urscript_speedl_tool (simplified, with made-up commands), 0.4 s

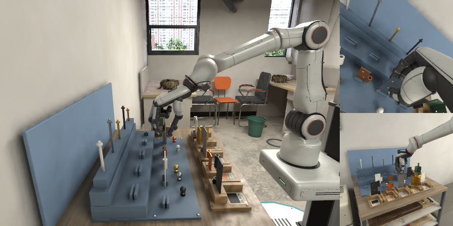R -19 299 750, -9 100 0, -100 -9 -3, 19, tips 21 46 177, 34 87 178, 9 87 178, -14 57 94, -30 55 84. Base. Camera 359, 0 29 96, 100 0 0

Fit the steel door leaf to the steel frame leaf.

speedl(in_tool([0.001, 0.000, 0.001, 0.00, 0.00, 0.00]), a=5)
rq_move(237)
set_thumb([0.000, 0.012, 0.000])
set_index([0.001, -0.011, 0.000])
set_middle([0.000, -0.013, 0.000])
set_ring([0.000, 0.000, 0.000])
set_little([0.000, 0.000, 0.000])
set_base([0.000, 0.000, 0.000])
